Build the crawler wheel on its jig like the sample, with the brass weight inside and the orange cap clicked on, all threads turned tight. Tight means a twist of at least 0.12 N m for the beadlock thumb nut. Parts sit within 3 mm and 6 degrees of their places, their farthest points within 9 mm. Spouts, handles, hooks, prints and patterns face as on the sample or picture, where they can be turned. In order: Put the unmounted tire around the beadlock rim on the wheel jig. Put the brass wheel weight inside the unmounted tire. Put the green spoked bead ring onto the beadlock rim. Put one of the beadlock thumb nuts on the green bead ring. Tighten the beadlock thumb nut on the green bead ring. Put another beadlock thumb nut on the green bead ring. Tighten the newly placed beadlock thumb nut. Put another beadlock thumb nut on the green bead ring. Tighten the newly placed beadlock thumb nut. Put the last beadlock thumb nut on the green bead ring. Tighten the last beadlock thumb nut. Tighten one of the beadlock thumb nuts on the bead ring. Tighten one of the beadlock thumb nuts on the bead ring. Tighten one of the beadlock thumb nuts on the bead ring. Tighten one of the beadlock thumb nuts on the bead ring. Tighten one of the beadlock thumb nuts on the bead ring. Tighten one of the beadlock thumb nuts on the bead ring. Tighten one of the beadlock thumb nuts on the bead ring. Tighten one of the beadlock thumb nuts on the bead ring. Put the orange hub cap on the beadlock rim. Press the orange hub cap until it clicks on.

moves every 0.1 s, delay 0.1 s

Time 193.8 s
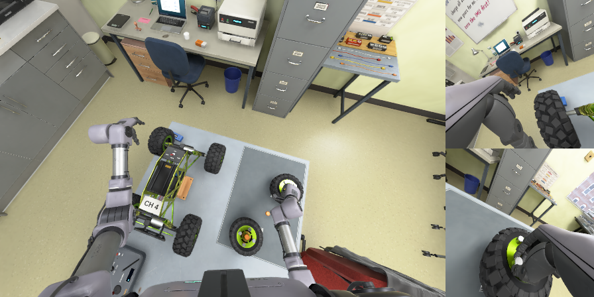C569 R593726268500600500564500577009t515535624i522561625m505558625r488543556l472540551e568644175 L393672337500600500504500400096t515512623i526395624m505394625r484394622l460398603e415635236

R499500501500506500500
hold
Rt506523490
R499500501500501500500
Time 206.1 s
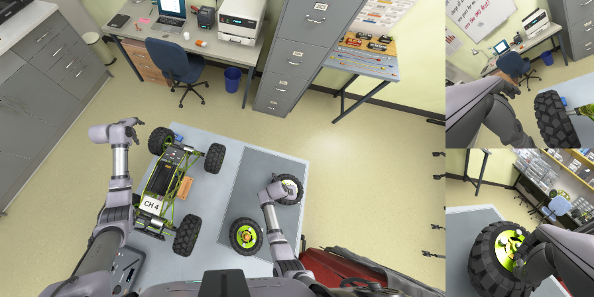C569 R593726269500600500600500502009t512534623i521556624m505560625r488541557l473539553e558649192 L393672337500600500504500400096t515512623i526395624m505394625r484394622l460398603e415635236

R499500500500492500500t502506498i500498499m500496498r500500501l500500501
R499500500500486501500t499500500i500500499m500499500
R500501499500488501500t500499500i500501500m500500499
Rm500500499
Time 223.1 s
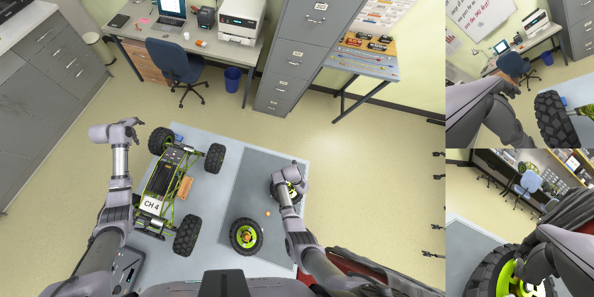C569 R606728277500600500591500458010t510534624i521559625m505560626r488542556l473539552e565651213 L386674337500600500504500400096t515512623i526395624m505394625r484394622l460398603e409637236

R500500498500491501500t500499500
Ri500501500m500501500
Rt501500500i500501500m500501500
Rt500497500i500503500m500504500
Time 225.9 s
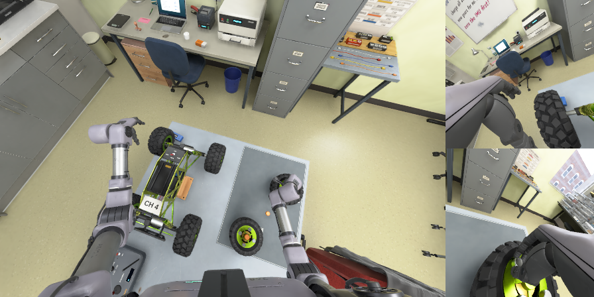C569 R598726281500600500581500558011t515534624i522561625m505559625r489540565l473538559e568648191 L393672337500600500504500400096t515512623i526395624m505394625r484394622l460398603e415635236

R499500502500534500500m500491496r500500497
R500500501500537500500t503518494i499491497m500490496r500500497l500500498
R500500501500535500500t505521492i499490496m500488495l500500498
R500500500500527500500t508523491m500487494r500500497l500500498
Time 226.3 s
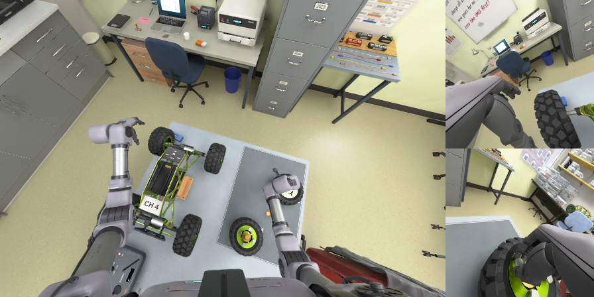C569 R592728282500600501599500514009t510535623i522559625m505559625r489540561l473538555e557652202 L386674337500600500504500400096t515512623i526395624m505394625r484394622l460398603e409637236

R500500500499514500500r500501497l500501498
Rt510523491m500486494l500501498
Rt511523491i499491497r500501497l500501498
hold
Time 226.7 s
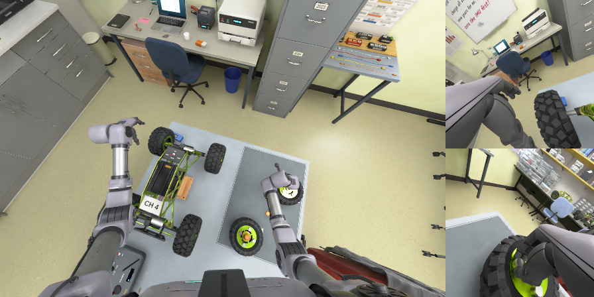C569 R592728283500600500600500502009t510535623i522559624m505559625r488541558l473539553e556652206 L386674337500600500504500400096t515512623i526395624m505394625r484394622l460398603e409637236

R499500499500498500500t507515495i500494498m500492496r500500499
R500500499500492500500t501503499i500499499m500499499r500500501l500500501
R500500499500489500500t499500500i500500499m500501500r500500502
R500500499500492500500t499499500i500501500
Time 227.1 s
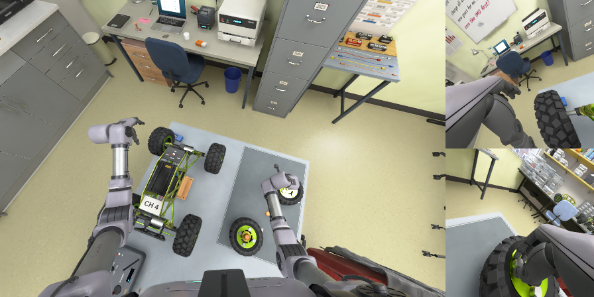C569 R592728282500600500599500512012t510533624i522560624m505560625r488541558l473539553e556652203 L386674337500600500504500400096t515512623i526395624m505394625r484394622l460398603e409637236

Rt500499500m500501500
Ri500501500m500501500
Rt500497500i500503500m500504500
Rm500503500
R500498500500499500500
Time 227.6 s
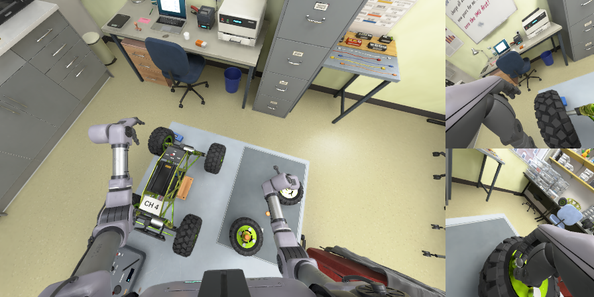C569 R592728282500600500599500514017t509531624i522563625m505563626r488541559l473539553e556652202 L386674337500600500504500400096t515512623i526395624m505394625r484394622l460398603e409637236

R500494500500496500500t503497500i500503500m500503500r500499503l500499503
R502491499500492500500t504497501r500499505l500499504
R505488498500488500500t504497501i500502501r500499506l500499504
R511488496500485500500t503499501l500499503
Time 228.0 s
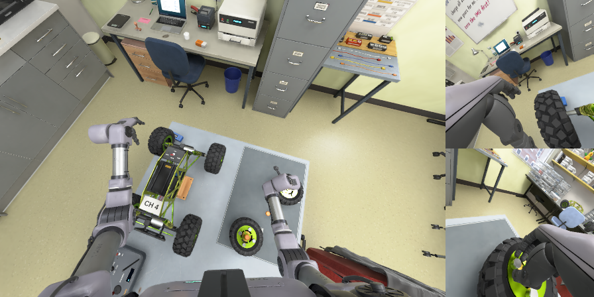C569 R592726282500600500598500520022t512528624i522566625m505566626r489540561l473538556e557651200 L386674337500600500504500400096t515512623i526395624m505394625r484394622l460398603e409637236

R519492492500483500500t502500500
R525498489500482500500r500500501l500500502
R527501488500482500500r500500501
R523504491500484501500
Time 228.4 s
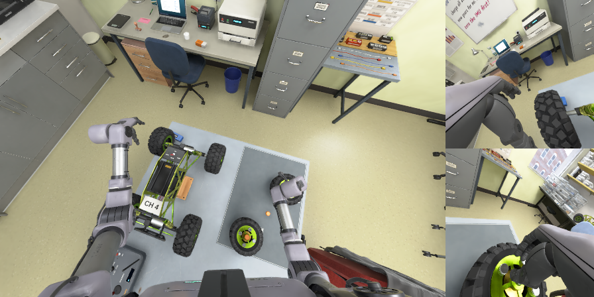C569 R600723279500600500590500545024t515527624i522567626m505567626r489540565l473537559e569649189 L386674337500600500504500400096t515512623i526395624m505394625r484394622l460398603e409637236

R514509494501485501500
R506512497501487500500t500503500i500496500m500496500
R501511499500490500500t500505500i499494500m500494500
R500508500500494500500t500505500i499494500
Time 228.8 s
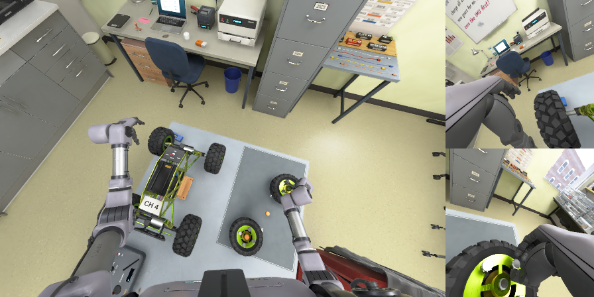C569 R611725276500600500579500562021t515529624i522565626m505565626r489540566l473538560e580645186 L392672337500600500504500400096t515512623i526395624m505394625r484394622l460398603e415635236

Rt500504500i499493500m500494500
Ri499493500m500494500
Rt500499500i500498499m500497499
Rt501508498i500494498m500496498r500500499l500500499
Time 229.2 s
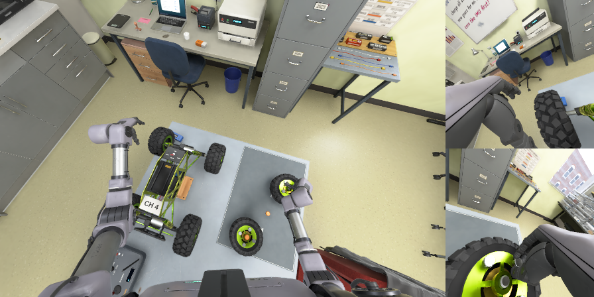C569 R606728277500600500576500564013t515532625i522560627m505559626r489540566l473538560e574647186 L386674337500600500504500400096t515512623i526395624m505394625r484394622l460398603e409637236

R499501499500504500500t502518494i499491496m500493496r500500497l500500497
R499501500500514500500t503526490i499486495m500489494
R499500501500525500500i499486494r500500497
R500500501499536500500i499485495m500488495r500500497l500500498
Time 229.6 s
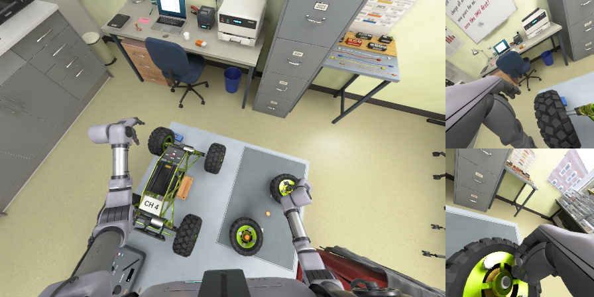C569 R605728277500600501584500554009t514534624i521559626m505558625r489540563l473538557e571648189 L386674337500600500504500400096t515512623i526395624m505394625r484394622l460398603e409637236

R500500501499541500500l500500498
R500500500499537500500t507524491i499487495m500488494r500500497l500500498
R500500499500527500500t510524491m500486493r500501497l500500498
R500500499500514500500
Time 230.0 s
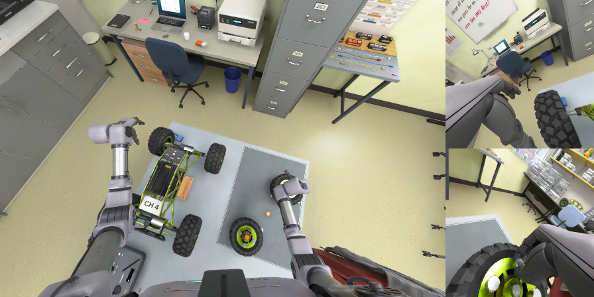C569 R606728277500600501600500506009t508534624i521557625m505559626r489540560l473538555e566651200 L386674337500600500504500400096t515512623i526395624m505394625r484394622l460398603e409637236

R499500499499505500500t513525490r500501498l500501498
hold
Rt514525490r500501498l500501498
R500500499500497500500t509515495i499493497m500492496r500501499l500500499
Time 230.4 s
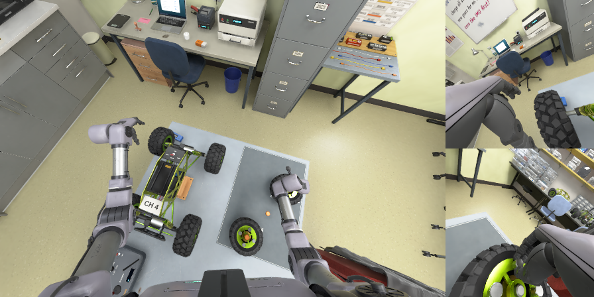C569 R612726276500600500600500498009t509534624i521557625m505559626r488541557l473539553e572649201 L393672337500600500504500400096t515512623i526395624m505394625r484394622l460398603e415635236

R500500499500491500500t501503500i500498500m500498500r500500501l500500501
R500500498500488500500t499500500i500501500m500501500l500499501
Rt499500500
Rt500500499m500501499
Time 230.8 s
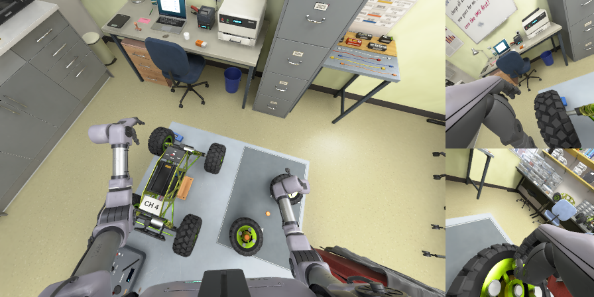C569 R606728277500600500600500510012t508532624i522559626m505560626r488541558l473538553e567650199 L386674337500600500504500400096t515512623i526395624m505394625r484394622l460398603e409637236

Rt500499500i500500499m500502500
Rt500496499i500503499m500504500
Rt503495500i501506499m500504500r500499503l500500503
Rt505497501i501506500r500499505l500500504
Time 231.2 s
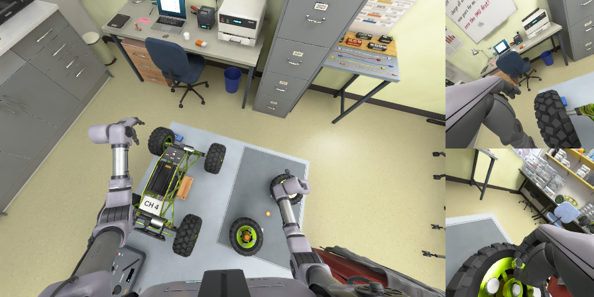C569 R606728277500600500599500510018t509530623i522562625m505564626r488541559l473538553e567650198 L386674337500600500504500400096t515512623i526395624m505394625r484394622l460398603e409637236

Rt506498501i500503501r500499506l500500505
R500499500500498500500t505497501i500503501m500502500r500500505l500500504
R500495500500495500500t504496501m500502500r500500503
R500491499500491500500i500503500
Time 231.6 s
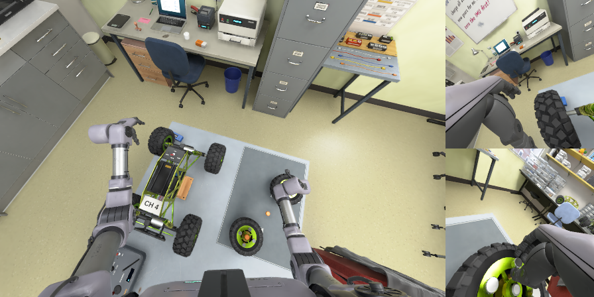C569 R606727277500600500599500513024t516527624i522567625m505566625r489540565l473538559e567650197 L386674337500600500504500400096t515512623i526395624m505394625r484394622l460398603e409637236

R498487496500487500500t500499500i500501500r500500501
R496488490500484500500
R492493480500482500500i500499500
R490498473500481500500t499501500
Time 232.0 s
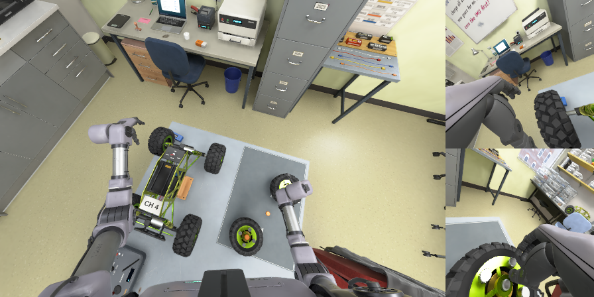C569 R604723273500600500594500534026t516526625i522567625m505567625r489540566l473538559e569648187 L386674337500600500504500400096t515512623i526395624m505394625r484394622l460398603e409637236

R489501472500482500500
R491504478500483501500
R494509487500484501500
R498512494501486500500t500503500i500497500m500497500
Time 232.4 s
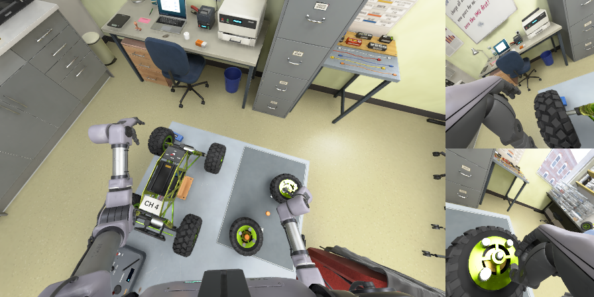C569 R600724264500600500583500556025t515527625i522567625m505567625r489540566l473538559e571644175 L386674337500600500504500400096t515512623i526395624m505394625r484394622l460398603e409637236

R499511498501490500500t500506500i500495500m500495500
R500508499500494500500i500495500m500495500
R500504501500497500500t500505500i499495500m500494500
Rt500505500i499494500m500494500
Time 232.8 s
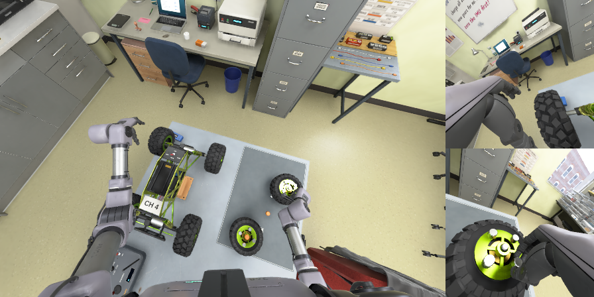C569 R600728263500600500577500564014t515532625i522562626m505561626r489540566l473538559e572644174 L386674337500600500504500400096t515512623i526395624m505394625r484394622l460398603e409637236

Rt500500499i499494500m500494500
Rt501508497i500496498m500497498
R500501500500504501500t502518494i499493497m500494496r500500497l500500498
R499501500500514501500t503527490i499489495m500490494
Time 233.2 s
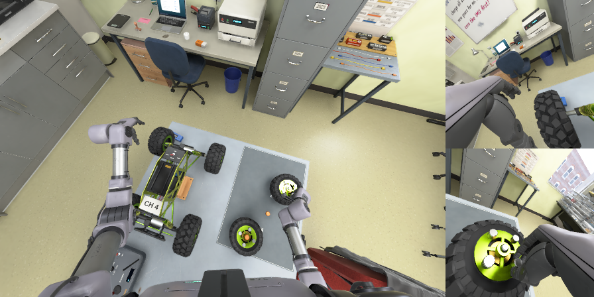C569 R606726262500600500578500563011t515533624i522560625m505559625r489540565l473538559e577642174 L393672337500600500504500400096t515512623i526395624m505394625r484394622l460398603e415635236

R500500500500525500500r500500497l500500497
R500500501500536500500i499488495m500489495r500500497
R501499501499541500500l500500498
R501499500499537500500r500500497l500500498
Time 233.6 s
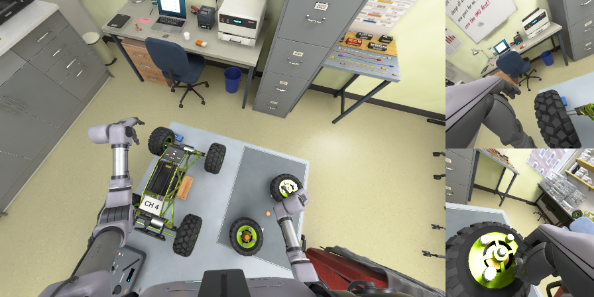C569 R600728264499600501597501523009t511535624i521558625m505559625r489540561l473538556e565648183 L386674337500600500504500400096t515512623i526395624m505394625r484394622l460398603e409637236

R501499500499527499500t508524490i499490496r500500497l500500498
R501499499499514499500
Rt511525491i499490497m500488494r500501497l500501498
hold
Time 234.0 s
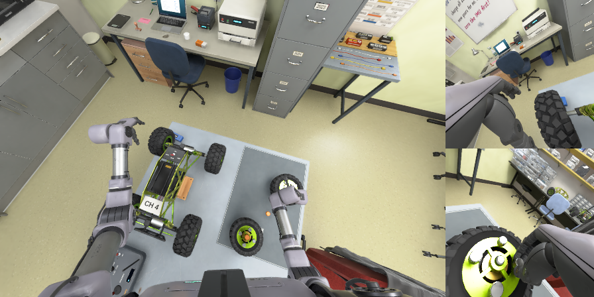C569 R600728264500600500600500499009t510535624i521558625m505559625r488541558l473538554e563650188 L386674337500600500504500400096t515512623i526395624m505394625r484394622l460398603e409637236

hold
R501500499500493500500t507515495i499494498m500492497
R501500499500488500500t501503499i500499499m500499499r500500501l500500501
R501499498500490500500t499500500i500501500m500501500
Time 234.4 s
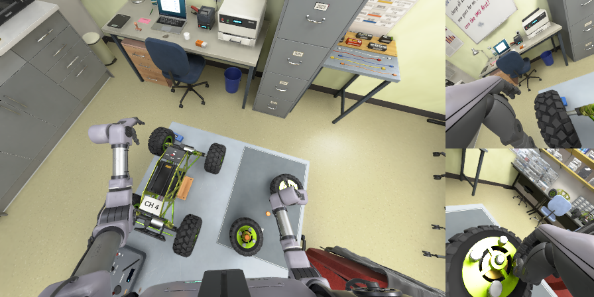C569 R600728264500600500600500507010t511534624i521559625m505559625r488541557l473539553e563649187 L386674337500600500504500400096t515512623i526395624m505394625r484394622l460398603e409637236

Rt499500500
R500500499t500500499i500501500m500501500
Rt500500499m500501500
Rt500497499i500504499m500504500
Rt500496500i500505500m500504500
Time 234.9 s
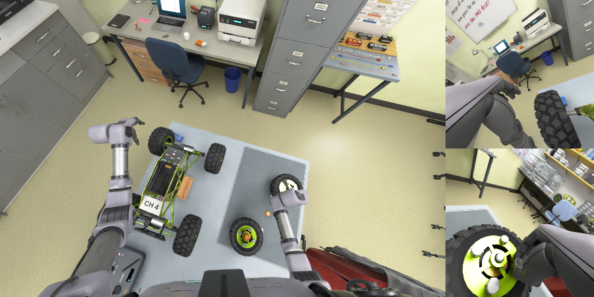C569 R600728263500600500599500510014t510532624i522561625m505561625r488541558l473539554e564649186 L386674337500600500504500400096t515512623i526395624m505394625r484394622l460398603e409637236

Ri500504500
R500498500500498500500t501497500i500503500m500502500r500499502l500499501
R500494500500495500500t503498500i500502500m500502500r500499505l500499503
R499490501500491500500t504499500m500502500r500499506l500499504
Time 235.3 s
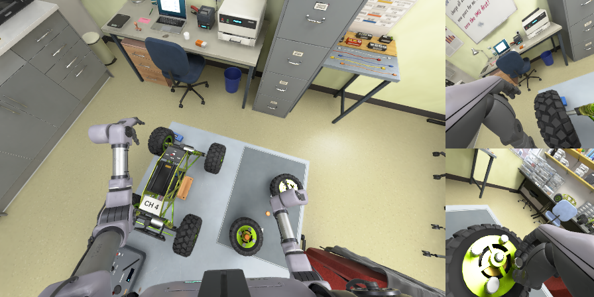C569 R600727263500600500599500512023t510528624i522565625m505565625r488541559l473538554e564648184 L386674337500600500504500400096t515512623i526395624m505394625r484394622l460398603e409637236

R496487502500487500500t503499501r500500505l500500504
R489489505500484500500t502500501r500500504l500500503
R480494507500482500500
R473498510500481501500
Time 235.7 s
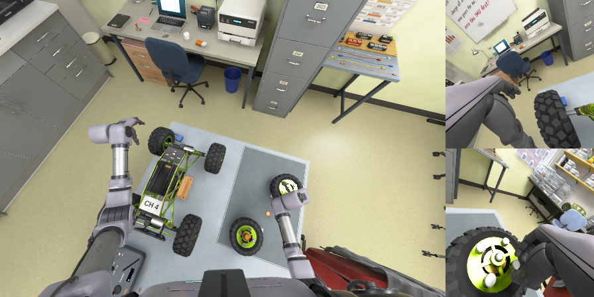C569 R597723265500600500595500531025t514527625i522567625m505567625r489540565l473538559e563647180 L386674337500600500504500400096t515512623i526395624m505394625r484394622l460398603e409637236

R472501510500481500500t501500500
R478504508501482500500
R488510504501484500500
R496512502500487501500t500504500i500498501m500497500
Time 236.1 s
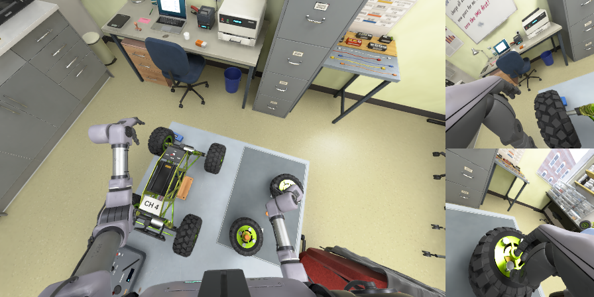C569 R588723268500600500585500552025t515527625i522567625m505567625r489540566l473538559e558647179 L386674337500600500504500400096t515512623i526395624m505394625r484394622l460398603e409637236

R499511501500490501500t500506500i500497501m500495500
R500507501500494500500i500496500m500495500
R500504499500497500500t500505500i499493500m500495500
Rt500500499i499493500m500496501
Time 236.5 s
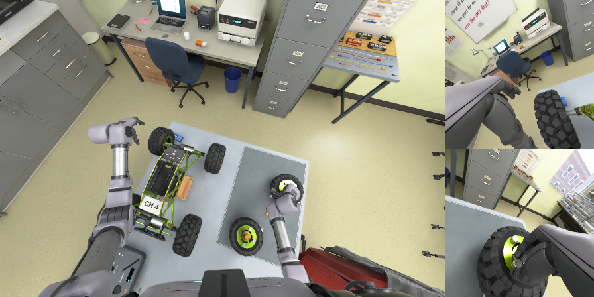C569 R587727269500600500576500565015t515531625i522563626m505560625r489540566l473538559e559647178 L386674337500600500504500400096t515512623i526395624m505394625r484394622l460398603e409637236

Rm500501501
Rt500506498i500497498m500499499
R500501499500505500500t501517495i500494497m500496497r500500498l500500499
R500501500500515500500t502525492i499490496m500491496r500500497l500500497
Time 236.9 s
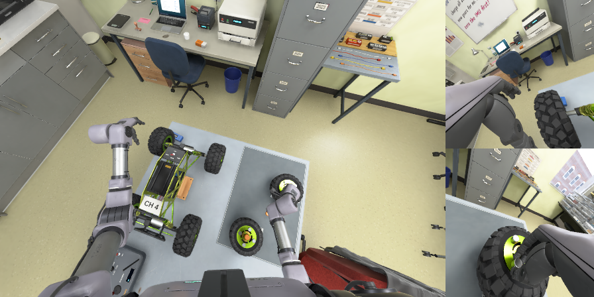C569 R587728269500600500577500564012t515532624i522560626m505559625r489540566l473538559e559647178 L386674337500600500504500400096t515512623i526395624m505394625r484394622l460398603e409637236

R500501501500527500500i499489496m500491496
R501500501500538500500t503518494i499490497m500493497r500500497
R501500501500540500500t505520493i499490496m500492496r500500497l500500498
R501500500499536500500t507523491i499489496m500490495l500500498
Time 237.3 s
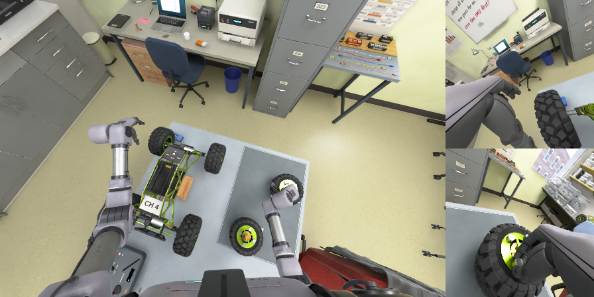C569 R587728269500600501596500528010t511534624i521559625m505559625r489540562l473538556e553650187 L386674337500600500504500400096t515512623i526395624m505394625r484394622l460398603e409637236

R501500500499525500500t509525491m500489495r500500497l500500498
R501500500499513500500l500501498
Rt511525491r500501497l500501498
hold
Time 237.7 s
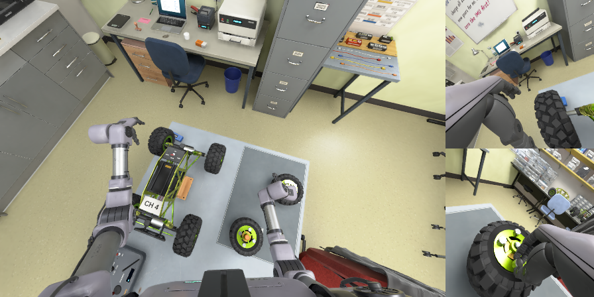C569 R587728269500600500600500499009t509534624i521558625m505559625r489540559l473538554e552651193 L386674337500600500504500400096t515512623i526395624m505394625r484394622l460398603e409637236

Rt512525490r500501498l500501498
R500500500500497500500t507514496i499494498m500494497r500500499l500500499
R500500499500491500500t500501500i500499500m500499500r500499501l500500501
R500500498500489500500t500499500i500501500m500501500
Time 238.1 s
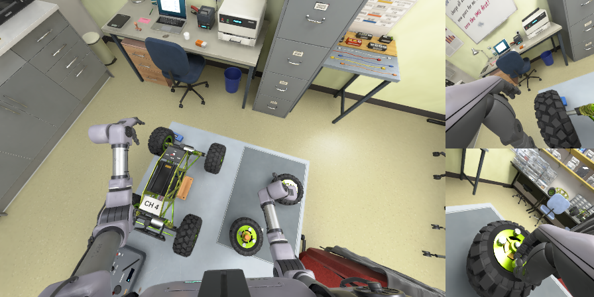C569 R587728269500600500600500502010t510534624i521558625m505559625r488541557l473539552e552651192 L386674337500600500504500400096t515512623i526395624m505394625r484394622l460398603e409637236

R500500498500493500500
Rt500500499i500501500m500501500
Rt500499500m500501500
Rt500496500i500503500m500504500
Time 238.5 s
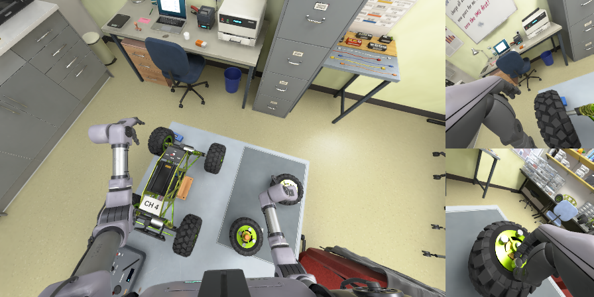C569 R587728269500600500599500511014t510532624i522561625m505560625r489540558l473539553e553650190 L386674337500600500504500400096t515512623i526395624m505394625r484394622l460398603e409637236

Rt500496500i500504499
Rt500497500m500502500
R500499501t502499500i500502500m500501500r500500503l500499502
R500495501
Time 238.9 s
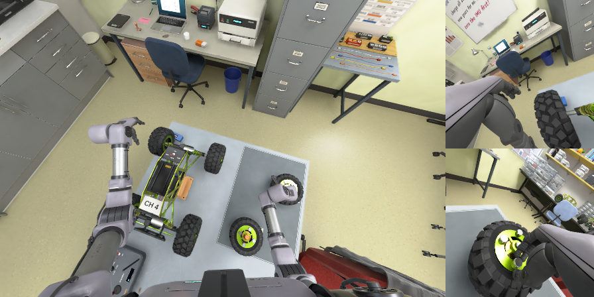C569 R587728269500600500599500511020t510529624i522564625m505564625r489540559l473539554e553650190 L386674337500600500504500400096t515512623i526395624m505394625r484394622l460398603e409637236

R500490499500496500500t503497500i500503500m500504500r500500505l500499504
R499484496500489500500t503493500i501507500m500507500r500500504l500500504
R496484491500480500500m500508500r500500504l500500503
R491488484500470500500t502495500l500500502
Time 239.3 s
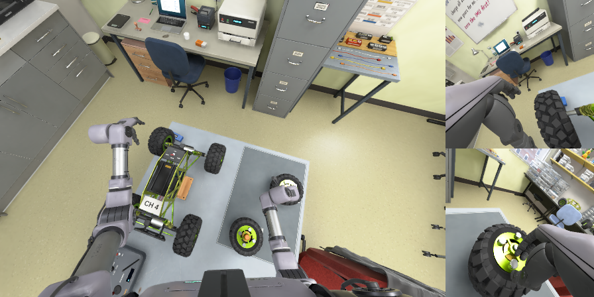C569 R586722267500600500597500525032t514523624i523570625m505570625r489540564l473538558e553649183 L386674337500600500504500400096t515512623i526395624m505394625r484394622l460398603e409637236

R487494476500462500500i500502500r500500502
R484499472501459500500
R483503471501457500500
R483507470501457501500
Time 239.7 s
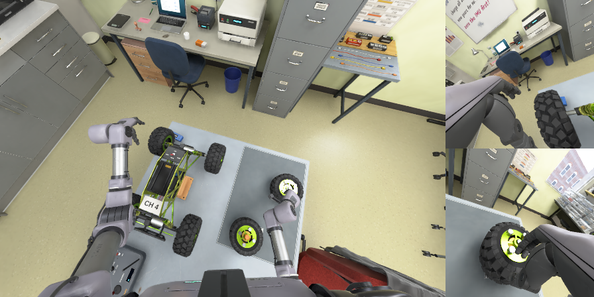C569 R580721257501600500569500572036t515521624i523572625m505573625r489540566l473538559e555641165 L386674337500600500504500400096t515512623i526395624m505394625r484394622l460398603e409637236

R484510471500457501500
R486513474500459501500
R487516478501461501500
R489520480501462501500
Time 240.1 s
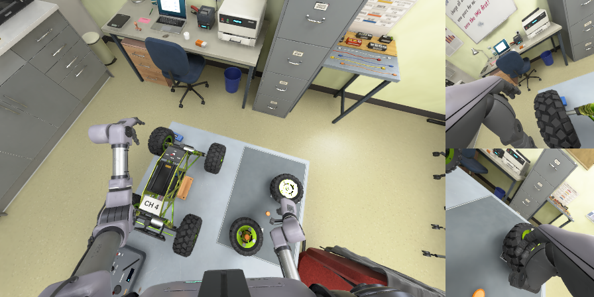C569 R580724246500600500518500598036t515521624i523572625m505573625r489540566l473538559e568633154 L393672337500600500504500400096t515512623i526395624m505394625r484394622l460398603e415635236

R491522483500464501500
R491523485500465500500
R491524485500463500500
R492520487500469501500
